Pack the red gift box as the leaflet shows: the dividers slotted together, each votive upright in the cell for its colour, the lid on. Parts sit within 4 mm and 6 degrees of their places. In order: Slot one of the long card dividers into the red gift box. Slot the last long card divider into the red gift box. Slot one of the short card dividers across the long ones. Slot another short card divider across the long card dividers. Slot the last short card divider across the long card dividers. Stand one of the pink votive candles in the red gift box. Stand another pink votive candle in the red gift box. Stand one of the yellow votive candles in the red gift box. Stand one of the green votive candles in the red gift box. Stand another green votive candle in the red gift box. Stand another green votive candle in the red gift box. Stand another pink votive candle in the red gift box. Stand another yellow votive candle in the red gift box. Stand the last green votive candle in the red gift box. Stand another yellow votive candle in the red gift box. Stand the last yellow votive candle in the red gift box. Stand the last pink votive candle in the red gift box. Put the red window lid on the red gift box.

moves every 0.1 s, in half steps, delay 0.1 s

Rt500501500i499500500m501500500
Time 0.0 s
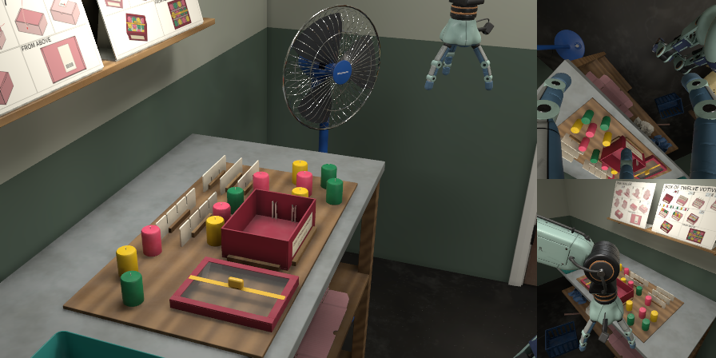C526 R612613625500600500501500400142t500418647i571541647m429541647e656525553

R493504491500504500500t500512500i490494500m510494500
R480510475500510500500
R462518453500520500500t500511499i491495499m509495499
R446526430500530500500t500507499i491495499m509495499
R435534413500536500500t500506500i490495500m510495500
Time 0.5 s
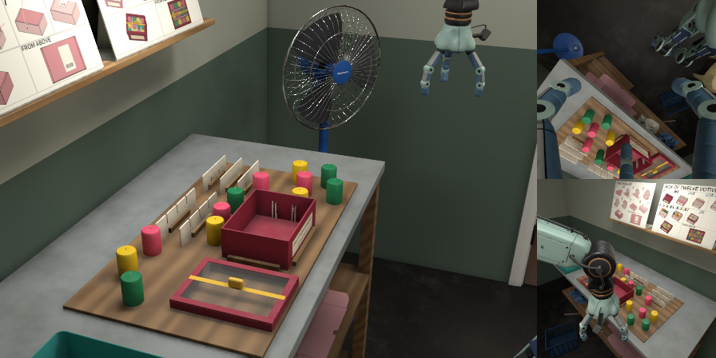C526 R605617615500600501487501401119t500432646i559534647m441534647e655525550

R428536405500540500500t500505500i490494500m510494500
R426536405500540500500t500506500i489494500m511494500
R426538405498540502500t500507500i490494500m510494500
R426538403498540502500t500508500i490494500m510494500
R426538403498542500500t500508500i490494500m510494500
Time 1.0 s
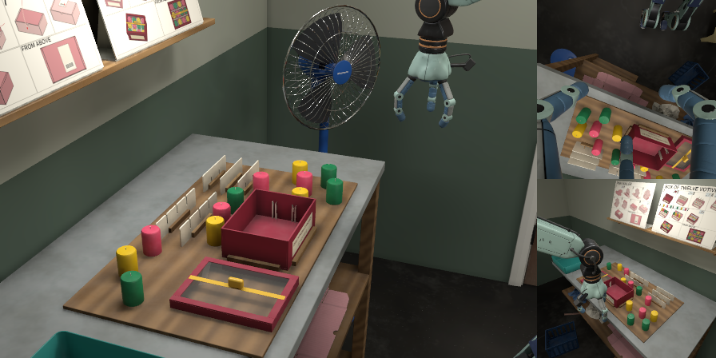C526 R587626592500600501455501411092t500441646i545526647m455526647e652525546

R426538405498542500500t500508500i490494500m510494500
R424538406498540502500t500509500i490494500m510494500
R424538404500540502500t500509500i490494500m510494500
R424538404500542502500t500512500i490494500m510494500
R424538404498542502500t500512500i489494500m511494500
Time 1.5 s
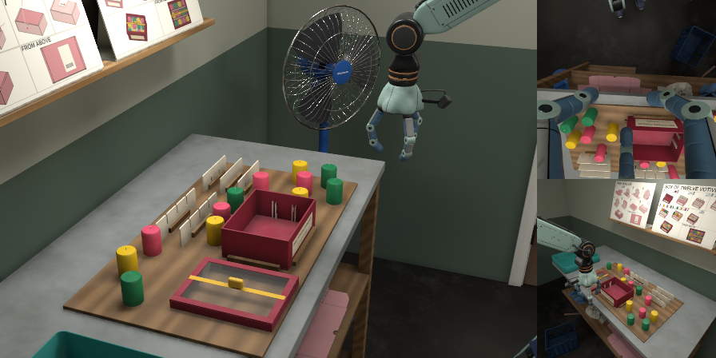C526 R565637563501600501422501437058t500456647i529517647m471517647e638531544

R426538405498540502500t500512500i489494500m511494500
R426538405498540502500t500512500i489494500m511494500
R424538404498540502500t500512500i495497500m505497500
R424538406498540502500t500512500i495497500m505497500
R424540406498542502500t500512500
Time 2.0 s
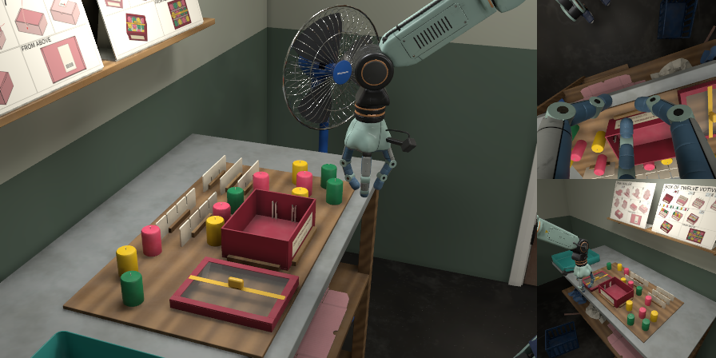C526 R545647537501600501404501471028t500475647i517510647m483510647e621541537

R424540406498542502500t500503498i492496497m508495497
R424538406500540502500t500511494i482489490m518489490
R429538411500530502500t500504498i494497497m506497497
R436542421t500512496i489493493m511494493
R449538438t500516493i483491488m516492488
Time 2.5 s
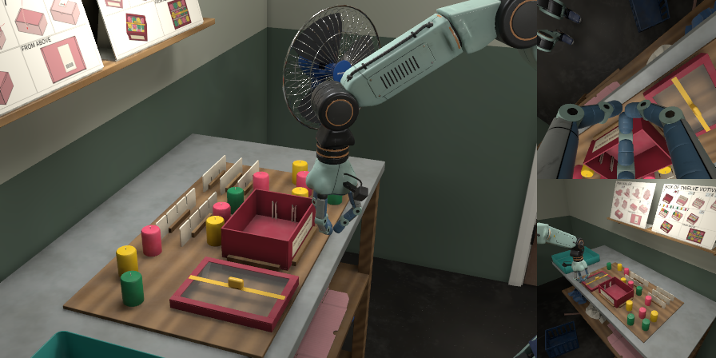C526 R527657512501600501400501499003t500487643i507503642m493503642e604558526

R464530457t500496503i508505504m492505504
R480518477
R491510491m491507505
Rt500497502
hold
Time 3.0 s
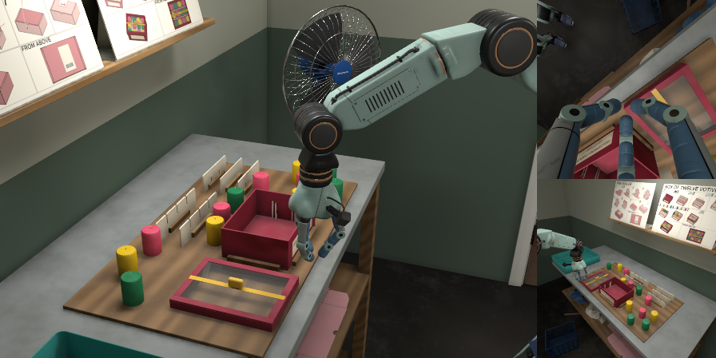C526 R522662506500600500400500499017t500483646i514508646m486508646e600565523

hold
B503499497
B512498491
B525496482
B537494472
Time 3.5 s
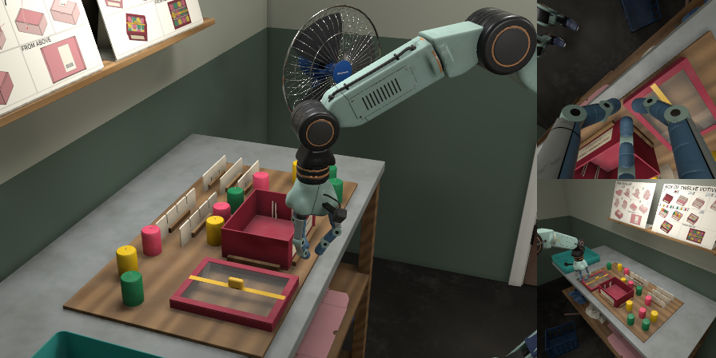C526 R517661511499600500400499502018t500483647i515508646m485509646e595565526

B547491464
B555489459
R498500502 B561488455
B563488452
B563488452
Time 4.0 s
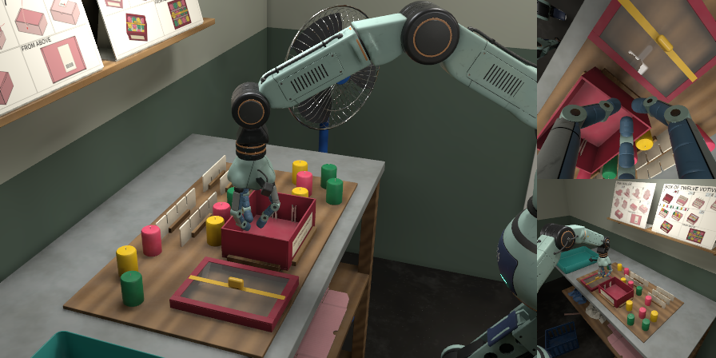C526 R484662542500600500402500517018t500483647i515508646m485509646e565565544

B560488454
B554489459
B547491465
B537493472
B526495480
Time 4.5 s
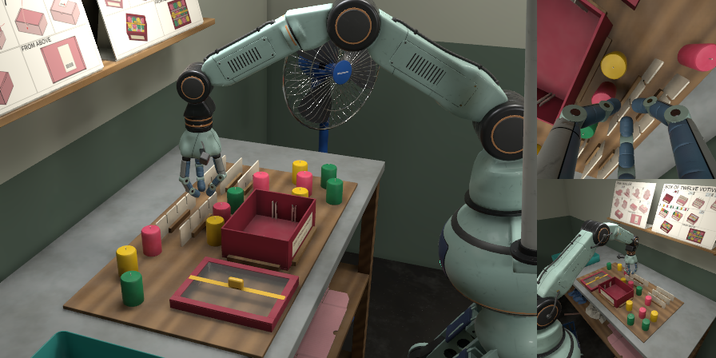C526 R459662576500600500405500532018t500483647i515508646m485509646e539565566

B513498489
hold
hold
hold
hold
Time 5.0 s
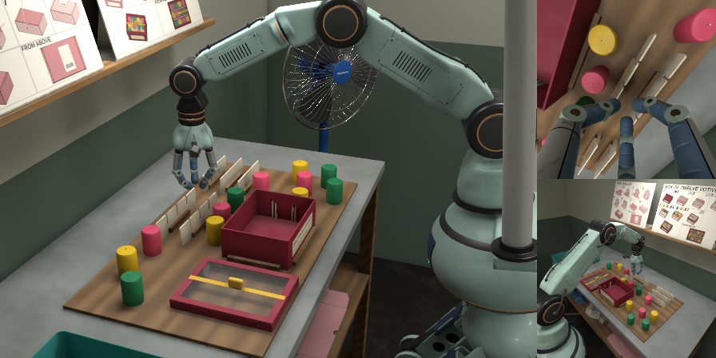C526 R457662580500600500406500533018t500483647i515508646m485509646e537565569

hold
hold
hold
R502514498
R502530494
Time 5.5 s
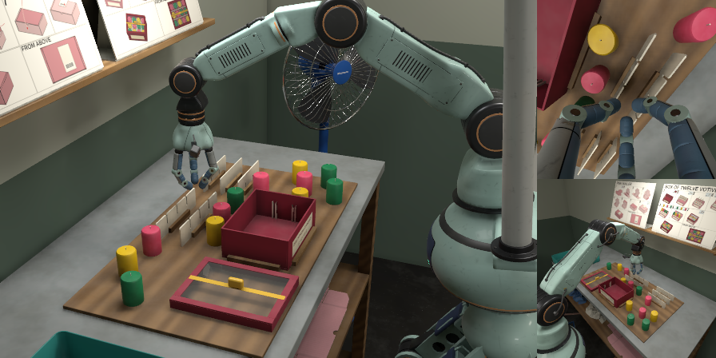C526 R457663580500600500406500533018t500483647i515508646m485509646e536566569

R503540492
R503542492
R504544494
R504544496
R500536498
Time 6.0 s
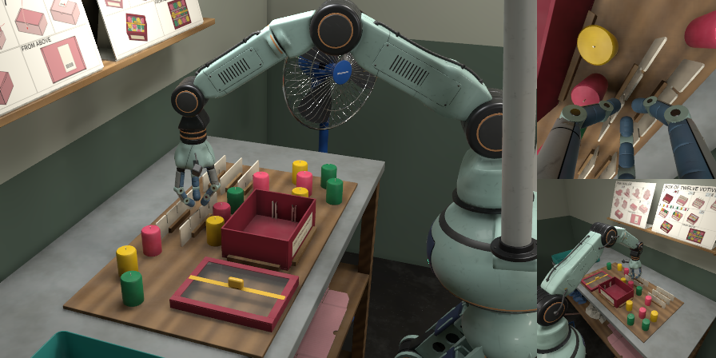C526 R458674578500600500406500533018t500483647i515508646m485509646e534570569

R500528498
R500516500
hold
hold
hold
Rt500505500i496498500m504498500
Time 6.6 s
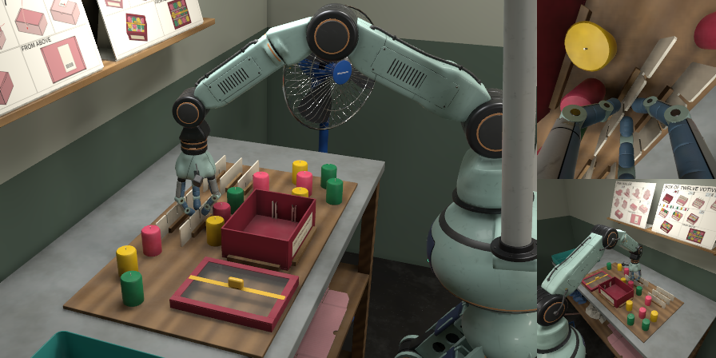C526 R458678578500600500406500533018t500483647i515508646m485509646e533572569

R502500500
Rt500505500m504498500
R502500498t500505500i496498500m504497500
Rt500505500i496498500m504497500
Rt500501500m504497500
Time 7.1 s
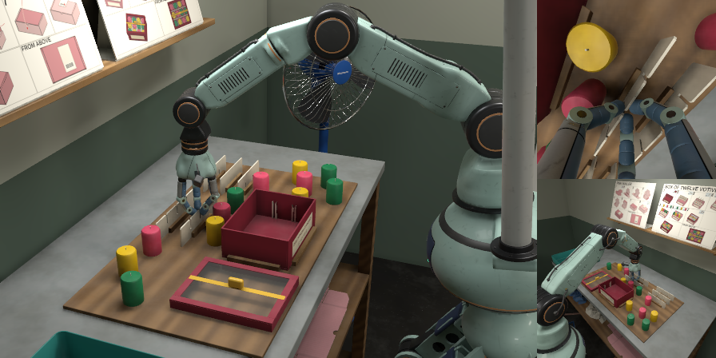C526 R458678578500600500406500533007t500490647i510506647m490506647e533571569

Rt500499500i501500500m505497500
R500498500t500499499m506496499
R500484500t500507497i493496497m507496496
R500464500t500518491i480488487m519489486
R504440500t500527483i470482475m528483474
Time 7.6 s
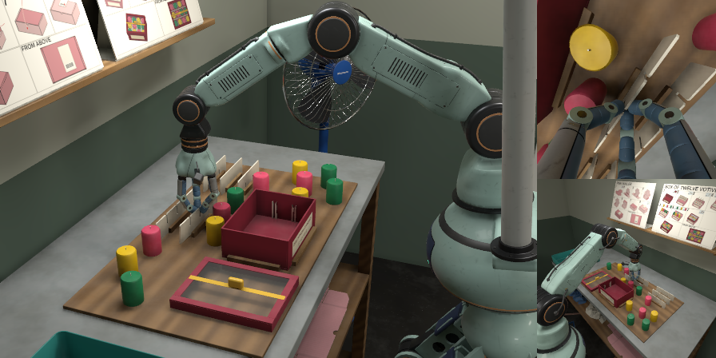C526 R458674578500600500406500533001t500490647i507505646m495505647e534569568

R510426497t500528480i469481471m530481469
R525422490500494498500t500527481m530481470
R545432482500486498500i470482472
R568454477500484500500m529481471
R584476471500484500500
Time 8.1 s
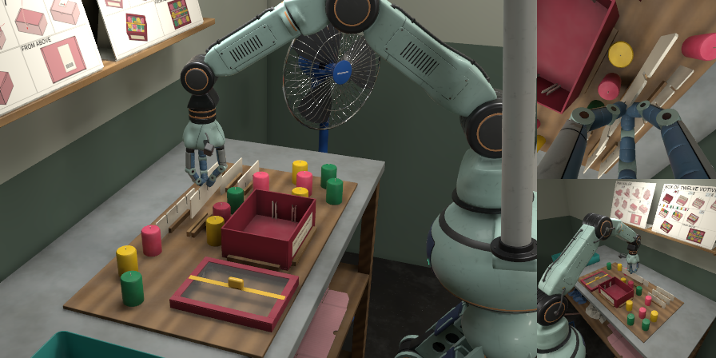C526 R468657574499600500403499526000t500492646i506504645m496505646e545553566

R588492467498484498500
R584500467498484498500
R578504472500486498500
R570504474500488498500
R555504480500490498500
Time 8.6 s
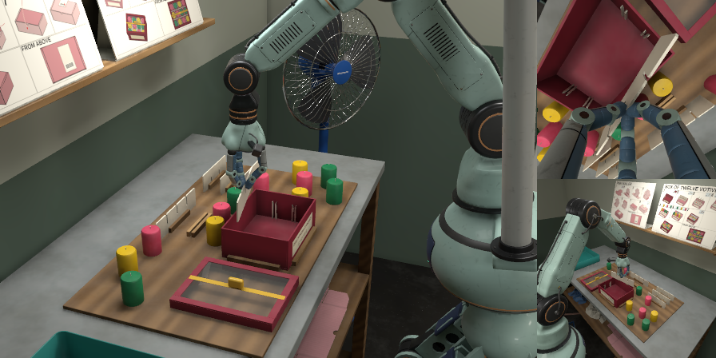C526 R488656567499600500401499514000t500492646i506504645m496504646e556542563

R539502487
R520502494
hold
R500500500
hold
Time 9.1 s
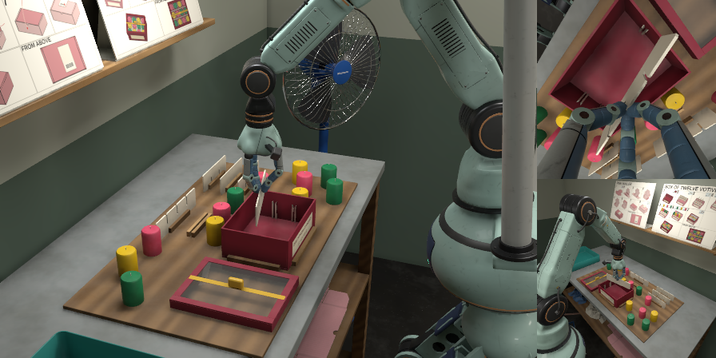C526 R495657565500600500401500510000t500492646i506504645m496505646e561538562

R500502500
R498510500504500500500
R496516502506500500500
R496520500504506500500
R498520500502516498500
R500520500500526500500
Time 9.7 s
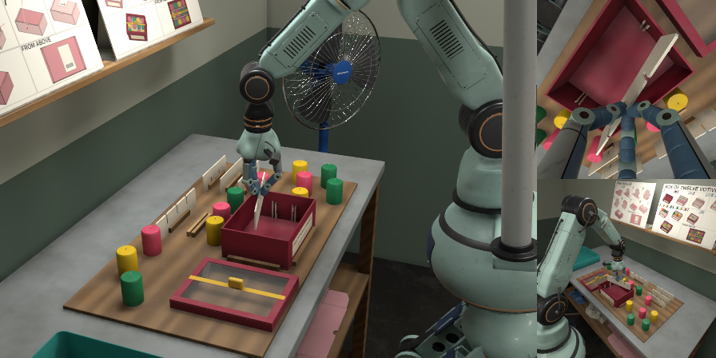C526 R494660565501600503401500514000t500492646i506504645m496505646e558540562

R500516502500532500500
R502514502500526500500
R500512500500518500500
R500514500
R500518500
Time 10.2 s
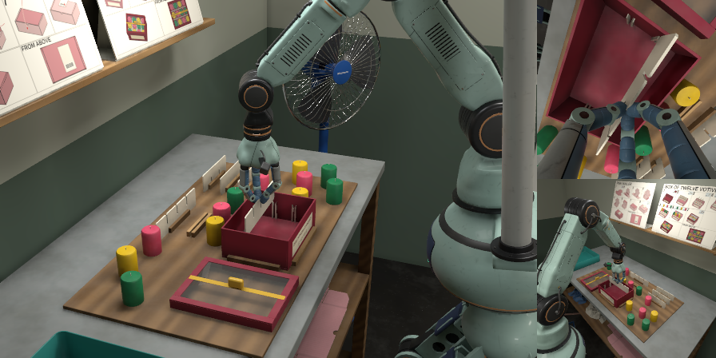C526 R494665565502600502406501535000t500492646i506504645m496505646e556542562

R500522500
R500526500
R500530500
R500532500
R500530500
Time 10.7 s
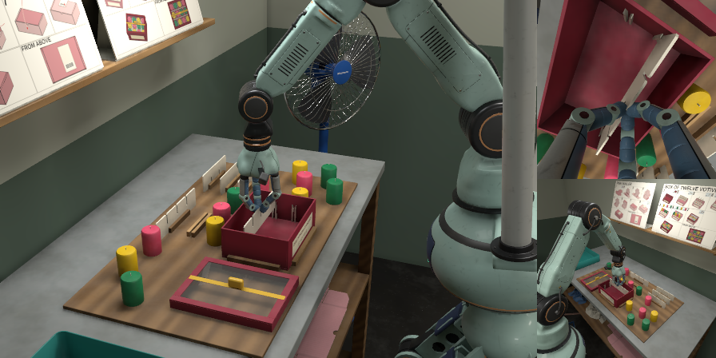C526 R494671565502600502406501535000t500492646i506504645m496504646e552545562

R500526500
R500520500
R500514500
R500506500
R500502500
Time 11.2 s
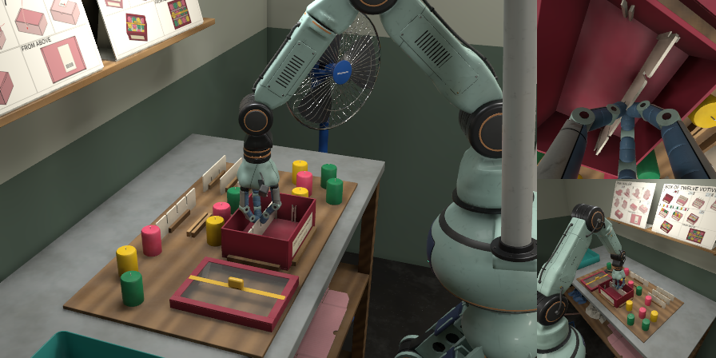C526 R494677565502600502406501535000t500492646i506504645m496504646e549548563

hold
hold
Rt500514492i483490488m517489488
Rt500499500i499500500m501500500
Rt500498500i502501500m498501500
Rt500496500i503502500m497502500
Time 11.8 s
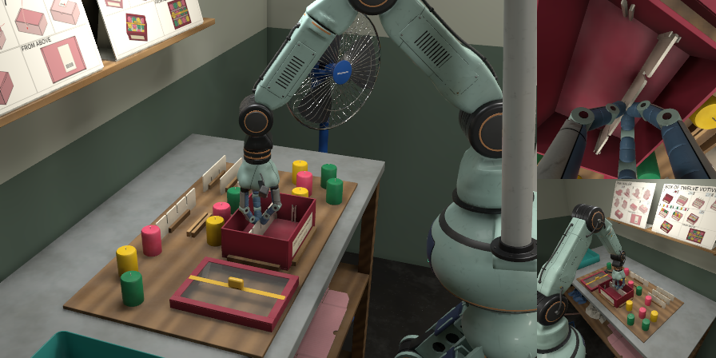C526 R494677565502600502406501535002t500489646i507506646m494506647e549548563

Rt500494500i505503500m493503500
Rt500493500i506502501m493503500
Rt500496500i505502501m494502500
Rm496501500
R500490500i502501500
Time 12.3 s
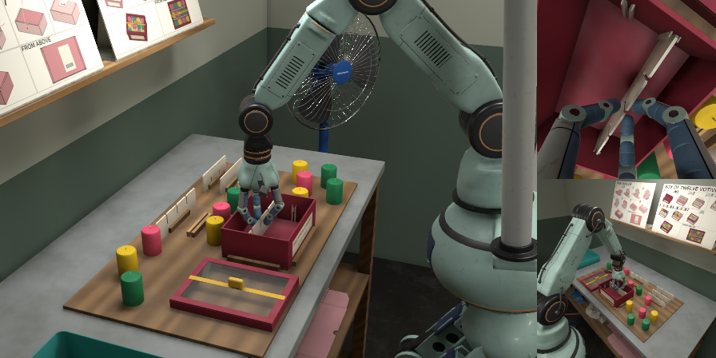C526 R494677565502600502406501535016t500483646i513508646m487509646e549548563

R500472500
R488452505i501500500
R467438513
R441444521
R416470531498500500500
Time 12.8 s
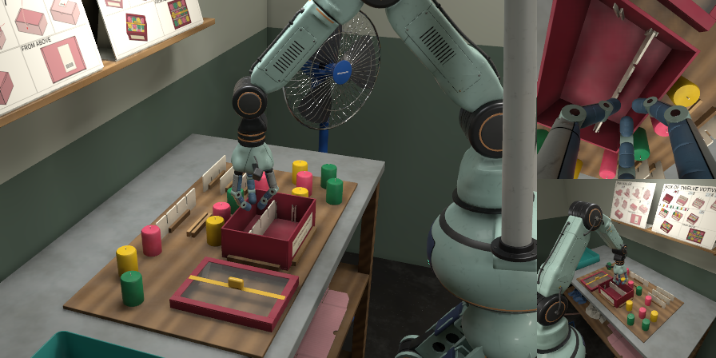C526 R487665567501600502406500535018t500483646i514508646m486509646e552545563

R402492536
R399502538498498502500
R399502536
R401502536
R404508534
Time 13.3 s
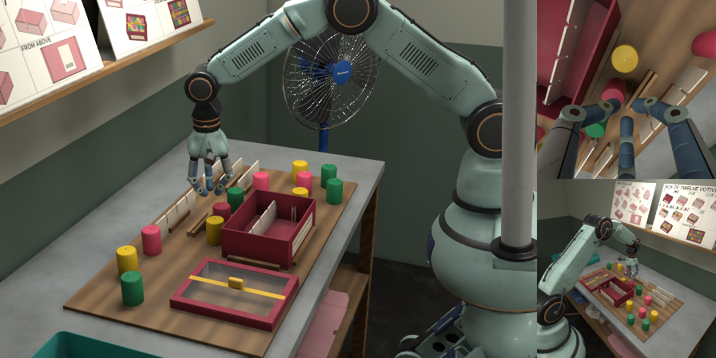C526 R461664577501600501406501534018t500483646i514508646m486509646e538563568

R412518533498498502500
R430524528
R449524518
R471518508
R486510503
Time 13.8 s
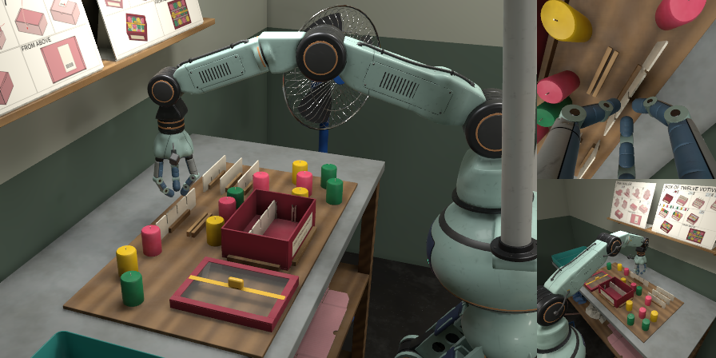C526 R445669583501600500406501533018t500483646i514508646m486509646e528583570

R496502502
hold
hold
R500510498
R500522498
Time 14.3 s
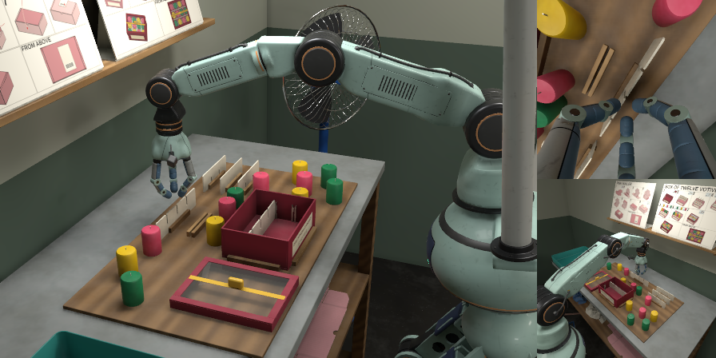C526 R444670583500600500406500533018t500483646i514508646m486509646e527586571

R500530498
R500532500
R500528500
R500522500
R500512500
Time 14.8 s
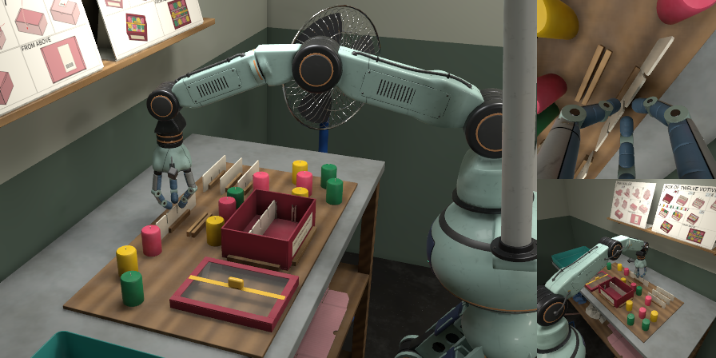C526 R444677583500600500406500533018t500483646i514508646m486509646e526589571

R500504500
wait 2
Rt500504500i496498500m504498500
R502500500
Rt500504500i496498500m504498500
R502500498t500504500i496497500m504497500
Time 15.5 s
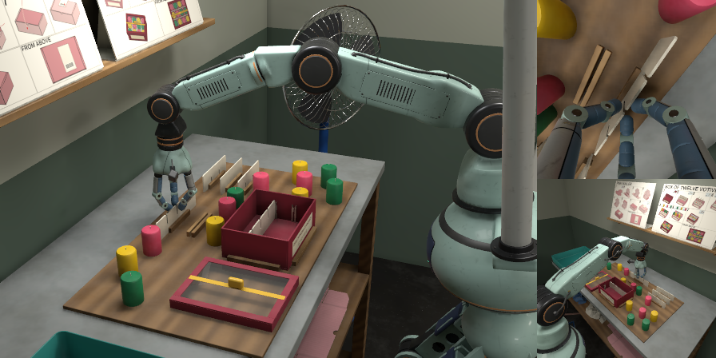C526 R444678583500600500406500533013t500486646i512507647m488508646e526589571

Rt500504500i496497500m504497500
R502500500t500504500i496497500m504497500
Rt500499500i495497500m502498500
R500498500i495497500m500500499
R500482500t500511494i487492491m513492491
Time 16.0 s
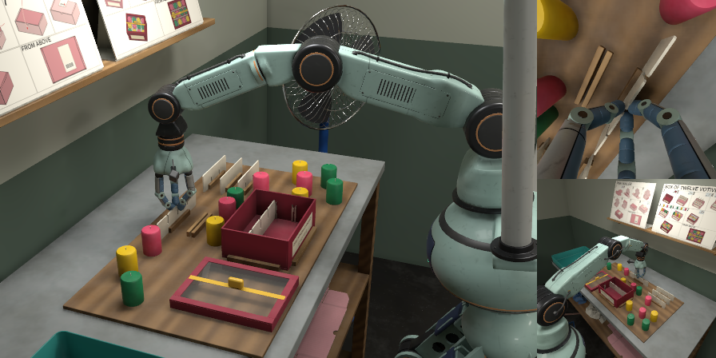C526 R444678583500600500406500533005t500489647i508505648m492505647e526589571

R500462500t500522487i476486479m525486480
R504436498t500529481i469482468m532482471
R512420495i470482470
R535420487500496500500
R559434479500492500500m529482473
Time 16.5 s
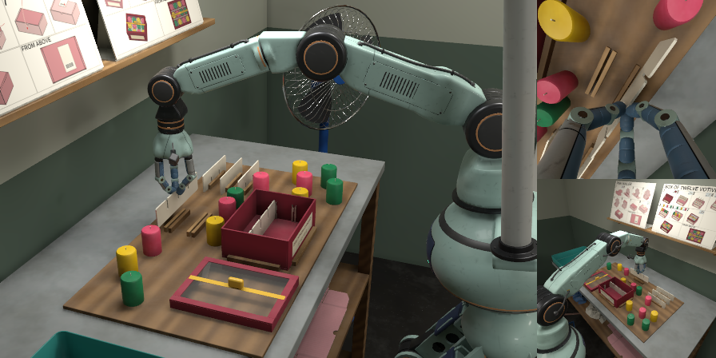C526 R446663582500600500406500533000t500491645i505504646m495504645e531575570

R580458472500490500500
R592482467500488498500
R598494464500488498500
R598498464500490498500
R598500466500490498500
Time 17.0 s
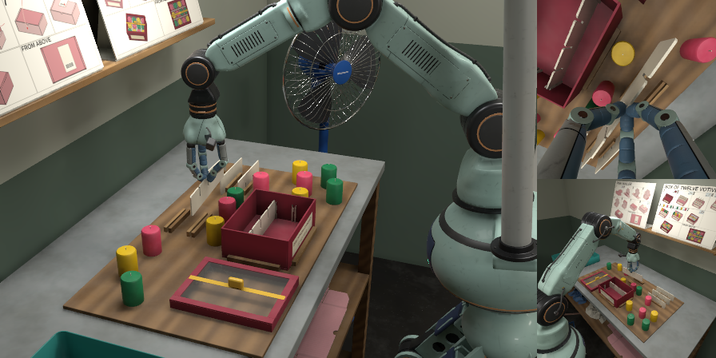C526 R466656575499600500403499524000t500491645i505504646m495504645e544554566

R598500466500488498500
R596500466498488498500
R592502467498490498500
R584502469500492498500
R576504472500492498500
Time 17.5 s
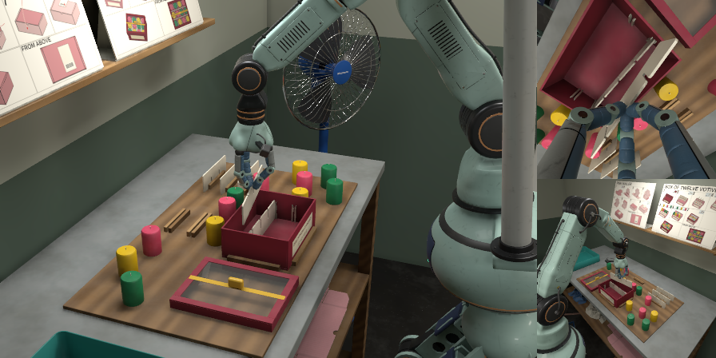C526 R495656565499600500401499513000t500491645i505504646m495504645e563537562

R558504477500494498500
R541504485
R521502492
hold
hold
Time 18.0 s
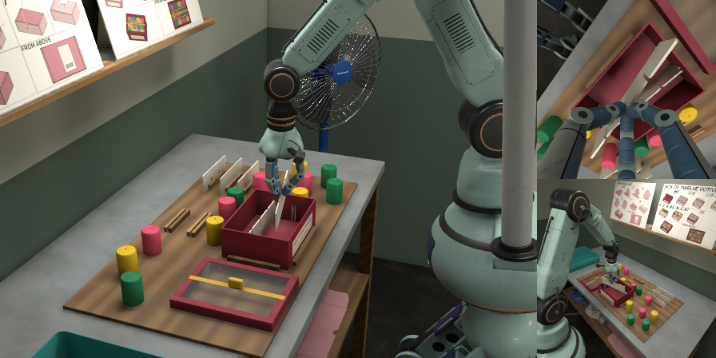C526 R506657560500600500401500510000t500491645i505504646m495504645e569533561

hold
R498508500494500500500
R496516500490500501500
R496522502494506500500
R498522502498512500500
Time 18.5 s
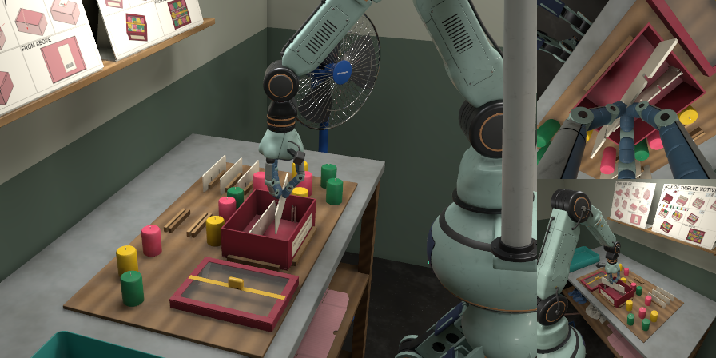C526 R506659561500600496401500511000t500491645i505504646m495504645e567534562

R500518500500520500500
R500516500500524502500
R500514500500520502500
R500512502500514500500
R500514500
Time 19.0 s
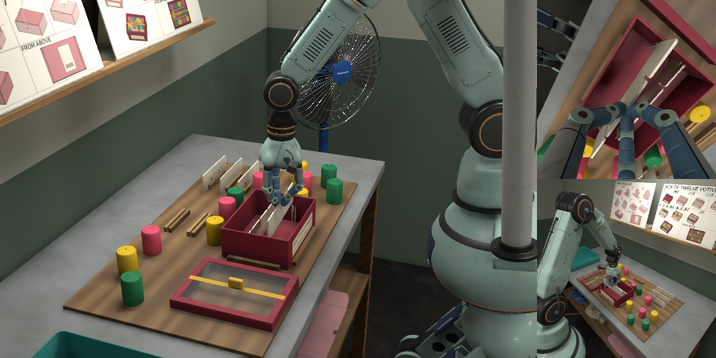C526 R506664561498600496404500528000t500491645i505504646m495504645e564536562

R500518500
R500522500
R500526500
R500530500
R500530500
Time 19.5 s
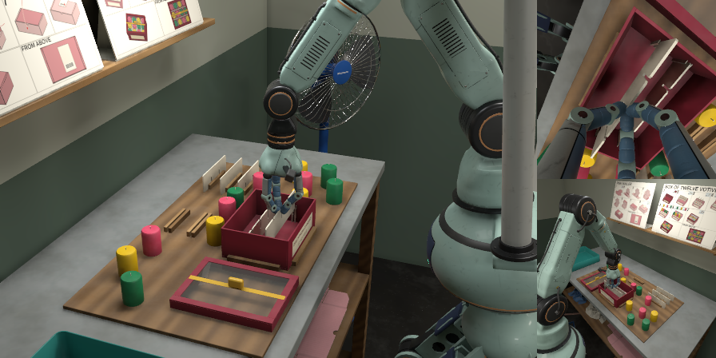C526 R506670561499600496404500529000t500491645i505504646m495504645e560539562

R500530500
R500526500
R500520500
R500514500
R500508500
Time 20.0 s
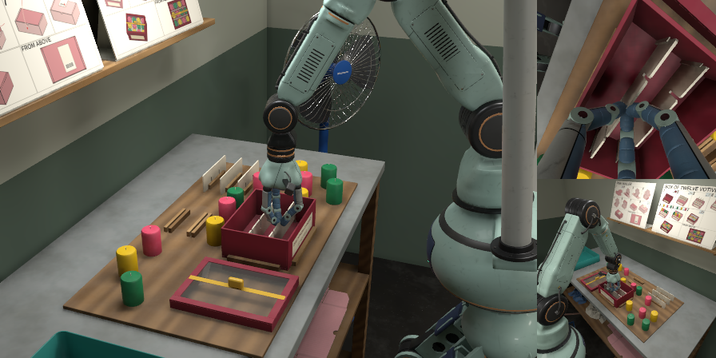C526 R506677561499600496404500529000t500491645i505504646m495504645e556542563

hold
hold
hold
Rt500514492i483490487m516490488
Rt500501500i499500500m501500500
Rt500498500i502501500m498501500
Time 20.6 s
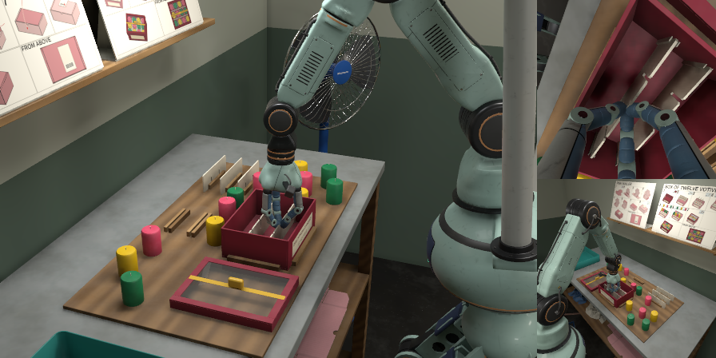C526 R506677561498600496404500529000t500491645i505504646m495504645e556542563

Rt500496500i503501500m497502500
Rt500494500i507503500m495502500
Rt500493500i507503500m494502501
Rt500495500m494502501
Rt500499500i504501500
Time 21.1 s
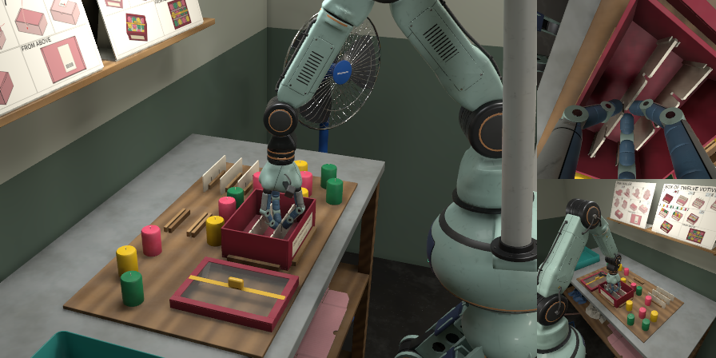C526 R506677561498600496404500529014t500483646i512508646m489507646e556542563

R500490500
R500472500
R497452512
R493438533500502500500
R482446558
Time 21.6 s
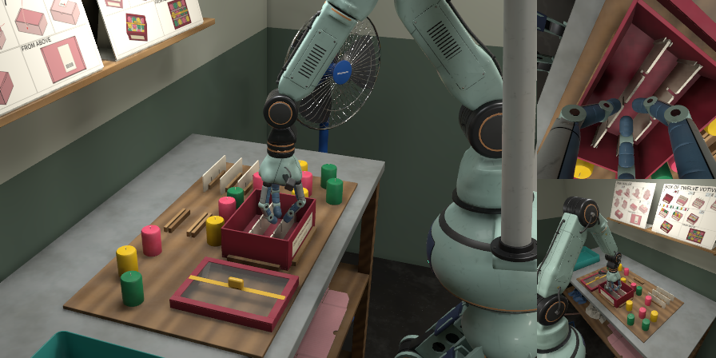C526 R505670562498600496404500529017t500483646i515508646m486508646e562538564

R476470580502502498500
R471490593
R470498599
R472500599504502500500
R472502601
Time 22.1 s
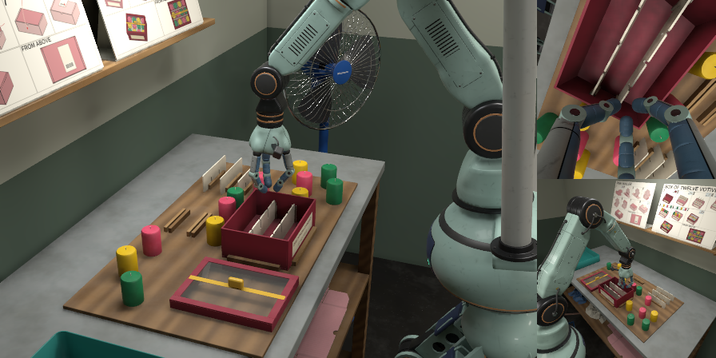C526 R498664586499600496405500531017t500483646i515508646m486508646e559541573

R470502601
R470500601502502500500
R472500599
R472502599504502500500
R473508594504502500500
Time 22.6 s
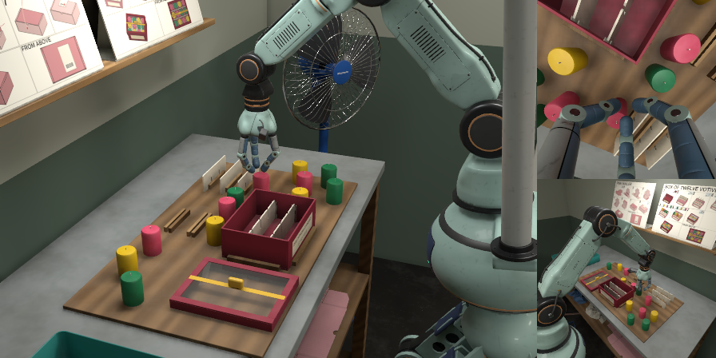C526 R491664613500600498405501532017t500483646i515508646m486508646e553550585

R477518586
R481524568502502500500
R486522547
R490516529
hold
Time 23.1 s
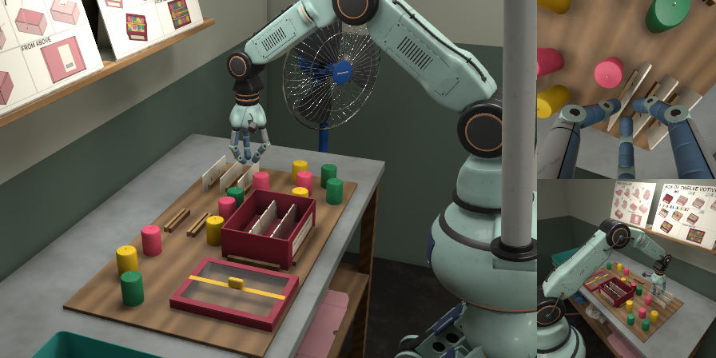C526 R485669631501600499406501534017t500483646i515508646m486508646e548561594

hold
hold
R500500500
R500502500
R500512502
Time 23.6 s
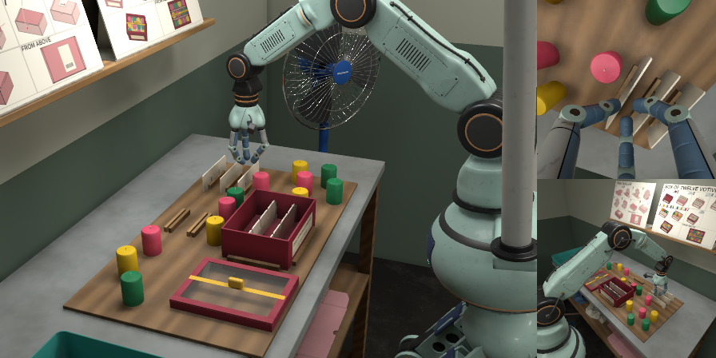C526 R485669632500600500406500534017t500483646i515508646m486508646e548561594

R500522502
R498528502
R500530500
R500530500
R500524500
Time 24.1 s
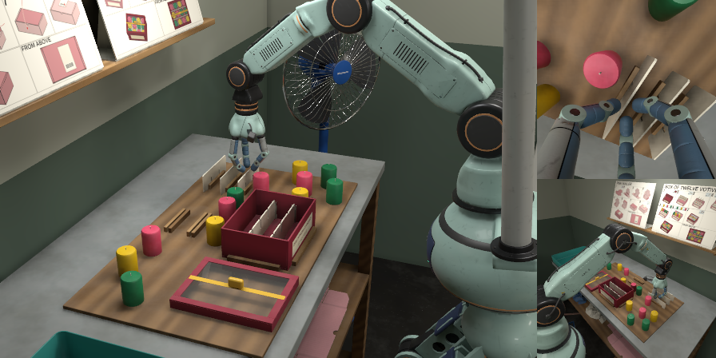C526 R485676632500600499406500534017t500483646i515508646m486508646e546565595

hold
R500504500
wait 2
Rt500504500i496498500m503498500
R502500498
Ri496498500m503498500
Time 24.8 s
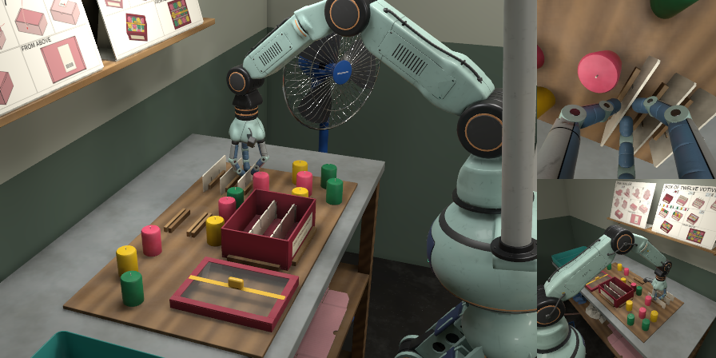C526 R485678632500600500406500534014t500485646i514508647m487507646e546565595

R502500500t500504500i496498500m504498500
R502500500i496498500
Rt500504500i496498500m504498500
Rt500499500i495497500m504498500
R500498500i500499500m504497500
